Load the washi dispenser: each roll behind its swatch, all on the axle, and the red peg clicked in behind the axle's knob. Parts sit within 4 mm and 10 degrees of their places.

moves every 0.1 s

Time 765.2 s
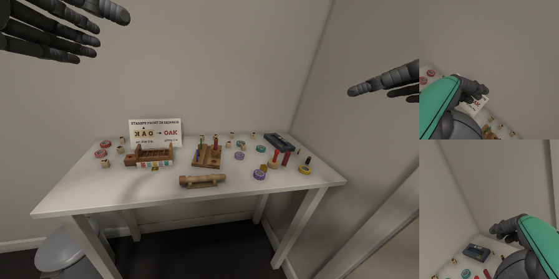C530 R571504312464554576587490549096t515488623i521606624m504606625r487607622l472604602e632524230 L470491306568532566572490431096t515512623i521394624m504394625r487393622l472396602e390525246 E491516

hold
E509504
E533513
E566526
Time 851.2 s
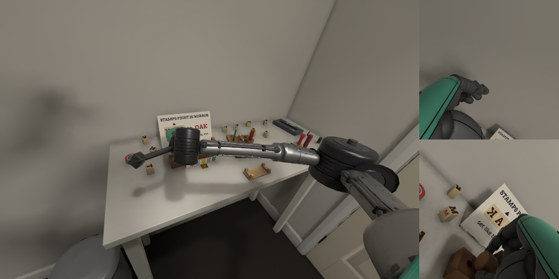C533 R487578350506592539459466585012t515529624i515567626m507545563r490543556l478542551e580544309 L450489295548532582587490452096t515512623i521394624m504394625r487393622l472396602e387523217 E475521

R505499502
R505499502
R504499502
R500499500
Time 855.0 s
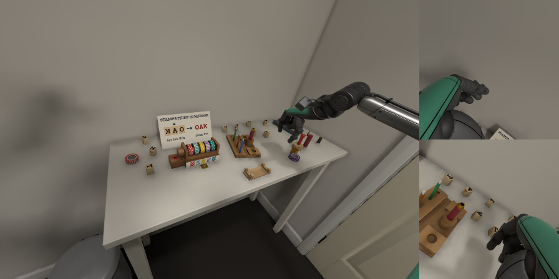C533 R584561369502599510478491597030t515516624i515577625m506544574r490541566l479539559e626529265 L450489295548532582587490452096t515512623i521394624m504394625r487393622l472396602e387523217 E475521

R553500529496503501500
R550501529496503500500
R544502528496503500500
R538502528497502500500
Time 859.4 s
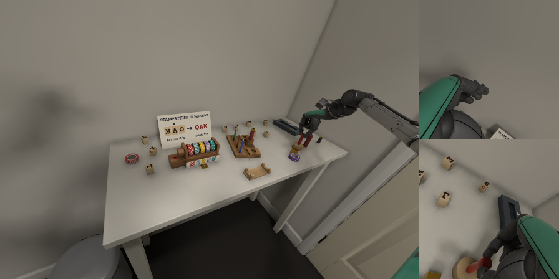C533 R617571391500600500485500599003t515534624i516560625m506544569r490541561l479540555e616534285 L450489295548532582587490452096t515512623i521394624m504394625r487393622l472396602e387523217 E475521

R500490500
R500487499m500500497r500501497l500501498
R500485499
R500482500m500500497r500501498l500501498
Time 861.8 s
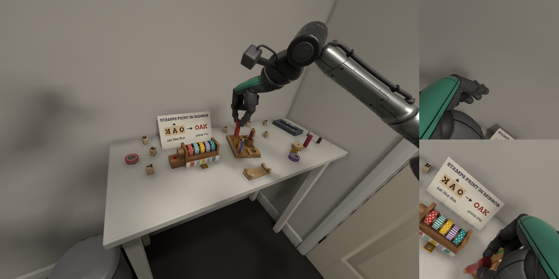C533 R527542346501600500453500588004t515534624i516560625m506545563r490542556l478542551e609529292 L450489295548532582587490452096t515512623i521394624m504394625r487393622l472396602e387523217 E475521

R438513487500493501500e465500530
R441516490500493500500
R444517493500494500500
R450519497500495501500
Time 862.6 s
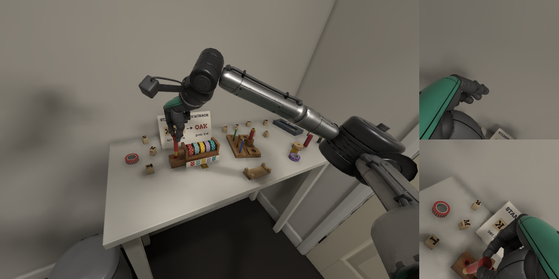C533 R485558342500600500440500580004t515534624i516560625m506545563r490542556l478542551e580533310 L450489295548532582587490452096t515512623i521394624m504394625r487393622l472396602e387523217 E475521

R488517515501498500500e491504503
R497512515
R502507511
R503502506500500501500t504523491m500500499r499501499
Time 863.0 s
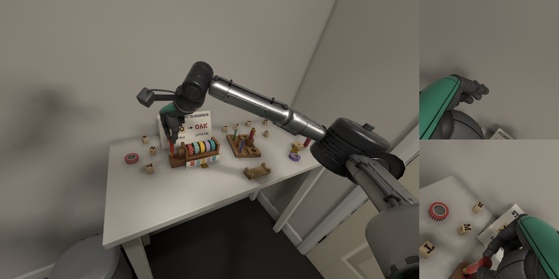C533 R482563348501600501438500579004t515534624i516560625m506545563r490542556l478542551e578535311 L450489295548532582587490452096t515512623i521394624m504394625r487393622l472396602e388523217 E475521

hold
hold
hold
R501501500
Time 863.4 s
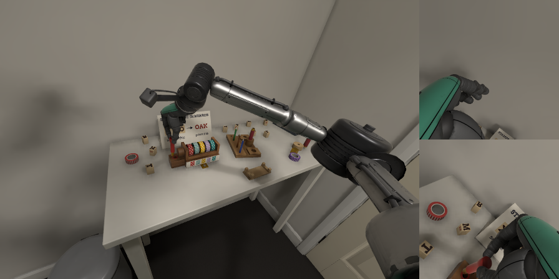C533 R482564348500600501438500579004t516534624i516560625m506545563r490543556l478542551e578535311 L450489295548532582587490452096t515512623i521394624m504394625r487393622l472396602e388523217 E475521

R503502500501500500500
R504502500502500500500
R504502499503500501500
R503503499
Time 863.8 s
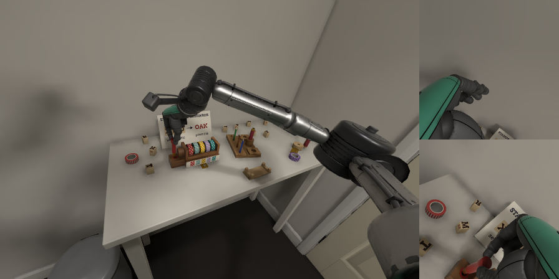C533 R483565348499600503438497579004t516534624i516560625m506545563r490543556l478542551e580536310 L450489295548532582587490452096t515512623i521394624m504394625r487393622l472396602e387523217 E475521

R502503500
R500503500
R500503500
R500504500
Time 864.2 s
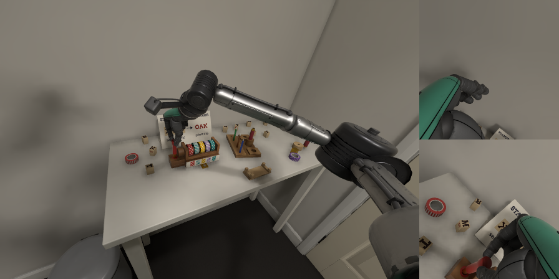C533 R484566349499600504438497579004t516534624i516560625m506545563r490543556l478542551e581536310 L450489295548532582587490452096t515512623i521394624m504394625r487393622l472396602e387523217 E475521

R500505500
R500505500
R500504500
R500504500
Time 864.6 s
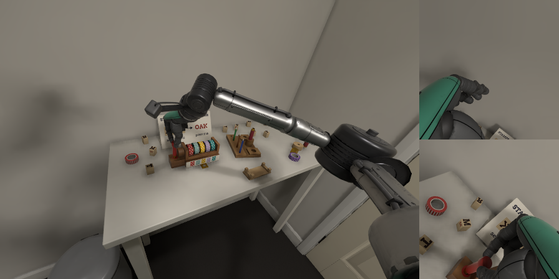C533 R484568349499600504438496578004t516534624i516560625m506545563r490543556l478542551e581537310 L450489295548532582587490452096t515512623i521394624m504394625r487393622l472396602e387523217 E475521

hold
hold
hold
Rt503519493i503480492
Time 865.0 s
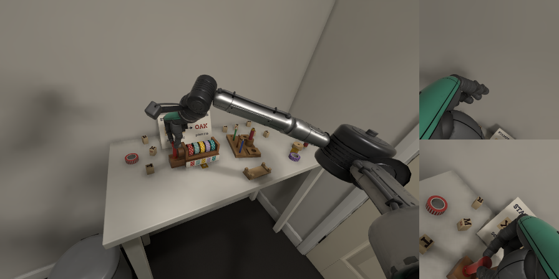C533 R484568349499600504438496578004t516534624i516561625m506545563r490543556l478542551e581537310 L450489295548532582587490452096t515512623i521394624m504394625r487393622l472396602e387523217 E475521

R501501500499500500500t501508498i501492498
Rt500499500i500501500
Rt500499500
Rt500498500i500502500
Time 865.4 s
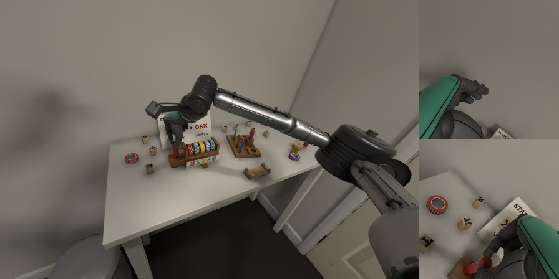C533 R484568349499600503438497578007t515532624i516563625m506545563r490543556l478542551e581537310 L450489295548532582587490452096t515512623i521394624m504394625r487393622l472396602e387523217 E475521

R500500500t500498500i500502500
R500497499501500499500t500495500i500504500m500500501r500500501
R500494499t500491500i500508500m500500502r500499502l500500503
R500490500m500499507r500498506l501498505
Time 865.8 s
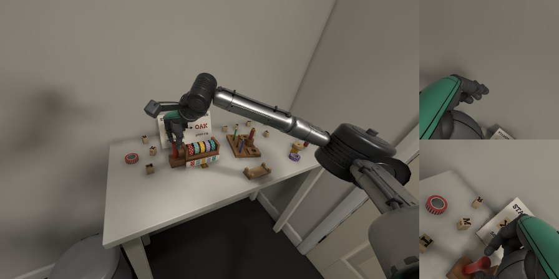C533 R484567348500600504438497578016t515526624i516568626m506545564r490542557l478542552e581537310 L450489295548532582587490452096t515512623i521394624m504394625r487393622l472396602e387523217 E475521

R501487499r500499504l501497505
R503489495499500500500m500500506r501497504l501498505
R506494491498500500500m500500505r500498504l500500503
R508498490497500500500m500499505l500500502
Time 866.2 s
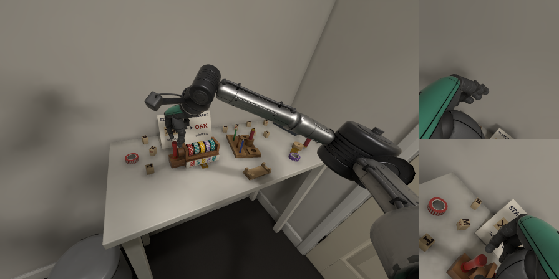C533 R485563347500600503438498578020t515523624i516571626m506544571r490539563l479539558e582535310 L450489295548532582587490452096t515512623i521394624m504394625r487393622l472396602e388523217 E475521

R507501491m500500502r500500502l500500502
R504501495m500500502r500501501
R501500498499500500500r500501501
Rr500501501
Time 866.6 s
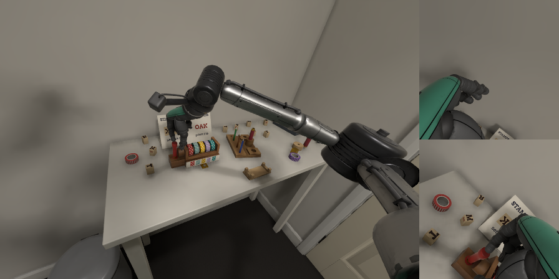C533 R487564344500600500438500579020t515523624i516572626m506544574r490540565l478539559e584536309 L450489295548532582587490452096t515512623i521394624m504394625r487393622l472396602e387523217 E475521

hold
Rr500500501
R501502500
R501504499
R501504499
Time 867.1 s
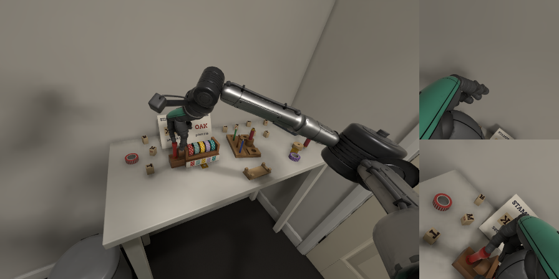C533 R487565344500600500438500578020t515523624i516571626m506544574r490540566l478539560e584536309 L450489295548532582587490452096t515512623i521394624m504394625r487393622l472396602e387523217 E475521

R501504500
R501506500i499500500
R500508500
R500509500
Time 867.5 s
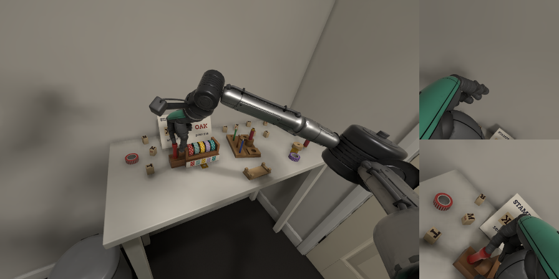C533 R487566344499600501438499578020t515523624i515571625m507544574r490540566l478539560e584537309 L450489295548532582587490452096t515512623i521394624m504394625r487393622l472396602e387523217 E475521

R501510500e501499499
R502512500
R502514500
R501515500
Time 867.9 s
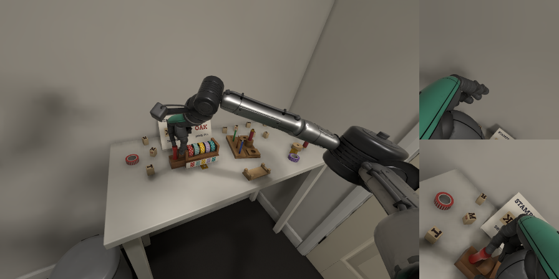C533 R487568344498600501438498578020t515523624i515570625m507544574r490540566l478539560e585537309 L450489295548532582587490452096t515512623i521394624m504394625r487393622l472396602e387524217 E475521

R501515499i500502500
R501517499i500502501
R502519499i500502501
R502521499
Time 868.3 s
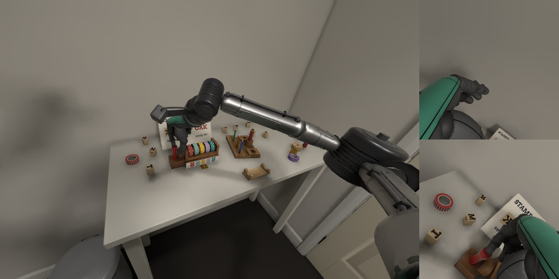C533 R486568345497600503438496578020t515523624i515571624m507544575r490540566l478539560e585538309 L450489295548532582587491452096t515512623i521394624m504394625r487393622l472396602e387524217 E475521

R502523499i500502502
R500502503500500500500
Ri500502502 L499501504
R499503503
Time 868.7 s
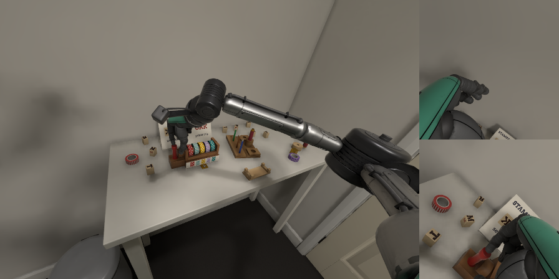C533 R486568345496600505438493578020t515523624i515572626m507544575r490540566l478539560e586538308 L450489295548532582587490452096t515512623i521394624m504394625r487393622l472396602e387524217 E475521

Ri500501500
hold
hold
R499501501t500501500i500498500
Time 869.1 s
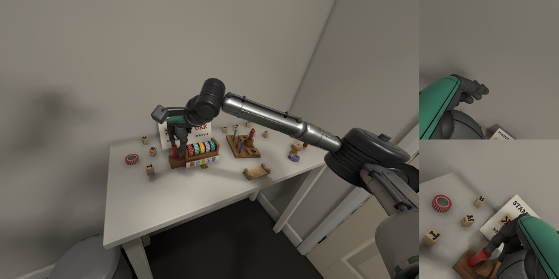C533 R486568345496600504438494578020t515523624i515572626m507544575r490540566l478539560e586538308 L450489295548532582587491452096t515512623i521394624m504394625r487393622l472396602e387523217 E475521

R498499503t500503500i500494499m500500499
R494499508t501511498i502487497m500500497r500501498l501500498
R491499512t500501500i500500499m499500500r500501500l501500500
R492503511i500504501m500500501r500500501
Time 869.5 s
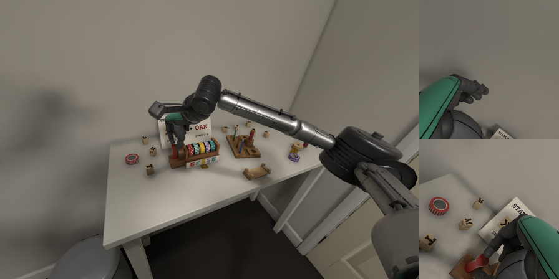C533 R484567348497600503438495578009t516529623i516563624m506544573r490541565l479539559e583538309 L450489295548532582587490452096t515512623i521394624m504394625r487393622l472396602e387523217 E475521

R494508508t499495501r500500501
R497510504
R499508501500500500500
Rt500499500
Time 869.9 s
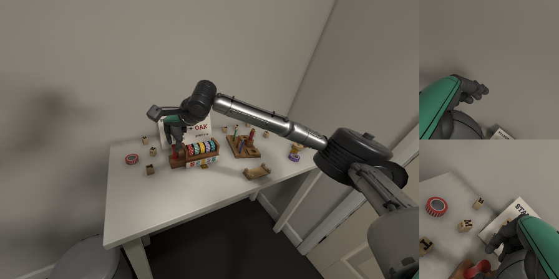C533 R483571350497600503438495578017t515525624i515570626m507544574r490540566l479539560e581539310 L450489295548532582587490452096t515512623i521394624m504394625r487393622l472396602e387523217 E475521

hold
hold
Rt500505500i500494499
hold
Ri500494500
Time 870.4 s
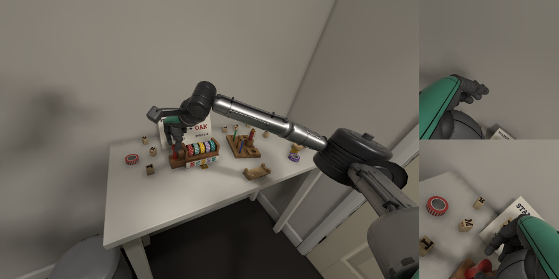C533 R483571350497600503438496578013t515527624i515566625m507544574r490541566l479539560e581539310 L450489295548532582587490452096t515512623i521394624m504394625r487393622l472396602e387523217 E475521

Rt500504500i500496500
Rt500499500i500496500
R500501500i500495500
Ri500496500
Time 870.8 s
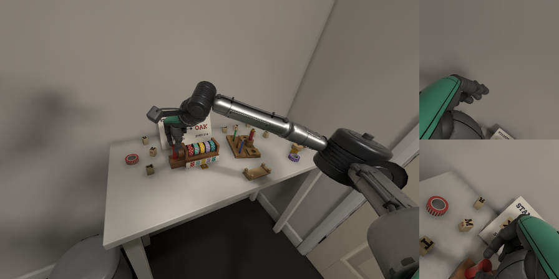C533 R483571350497600503438496578010t515527624i516561625m507544574r490541566l479539560e581539310 L450489295548532582587490452096t515512623i521394624m504394625r487393622l472396602e387523217 E475521

R500500500i500496500
Ri501495500
Ri501495500
Rt500502500i500499500
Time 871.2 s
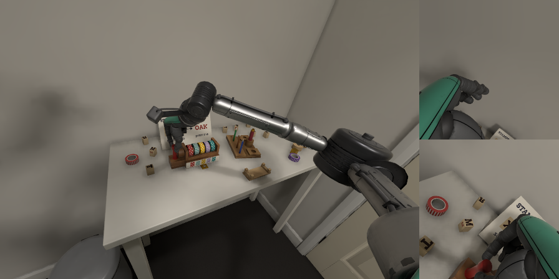C533 R483571350497600503438496578009t515526624i516557626m507544574r490541566l479539560e581539310 L450489295548532582587490452096t515512623i521394624m504394625r487393622l472396602e387523217 E475521

Rt501508498i501494497m500500499r500500499l500500499
Rt501515497i502488495m500500497r500500497l500500497
Rt502518495i503484493
Rm500500497r500500497
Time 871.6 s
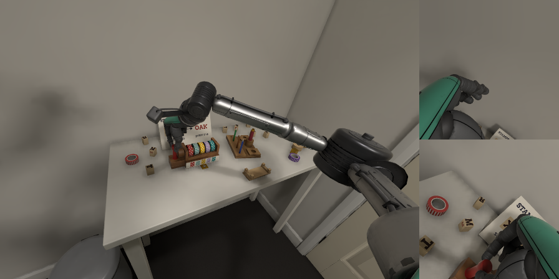C533 R483571350497600503438496578006t515529624i516556625m507544572r490540564l479539557e581539310 L450489295548532582587490452096t515512623i521394624m504394625r487393622l472396602e387523217 E475521

R500498500t502517495i503484494m500500497r500500497l501500498
R500497500t501512497i501489496m500500497l501501498
R500496500t500507498i500493498m500500497r500500497l501501498
R500500500m500500497r500500497l500500498
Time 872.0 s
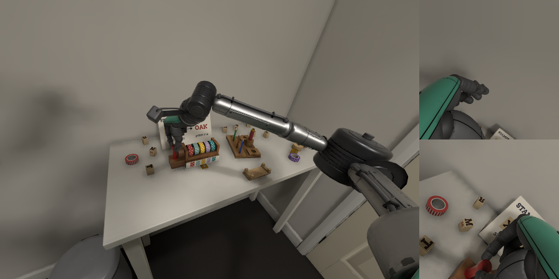C533 R483571350497600503438496578007t515529624i516556625m507544569r490540561l479540555e581539309 L450489295548532582587490452096t515512623i521394624m504394625r487393622l472396602e387523217 E475521

Rm500500497l500500498
Rt501509498m500500497r500501498l500500498
Rm500500497
hold
Rm500501499r499501499l500501499
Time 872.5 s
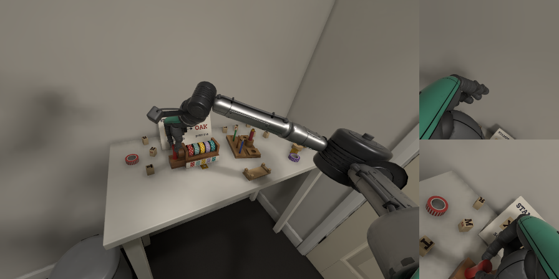C533 R483571350497600503438496578008t515528624i516556625m507545564r490542557l479541552e581539310 L450489295548532582587490452096t515512623i521394624m504394625r487393622l472396602e387523217 E475521

Rt501505499i501496499r500501499
Rt500501500i500499500m500500501r500499500l500500501
R500500499500500499500t500499500i500501500r500499501l500499501
R499500499501500499500t500498500i500501500
Rt500497500i500502500
R500499500500500501500t500497500i499503500
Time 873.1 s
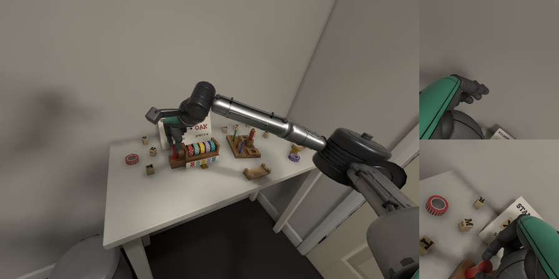C533 R482571350498600504438495578010t515526624i516558626m507544565r490541558l478540553e581539310 L450489295548532582587490452096t515512623i521394624m504394625r487393622l472396602e387523217 E475521

R501498500499500501500t500493500i499512500m500500502r500500502l501500502
R501495500t500489500i499517500r500500504l501498503
R501489499500500501500t500485500i499520500m500498505
R502480496502500502500t501483500i500519500m500498505r500500502l500499503
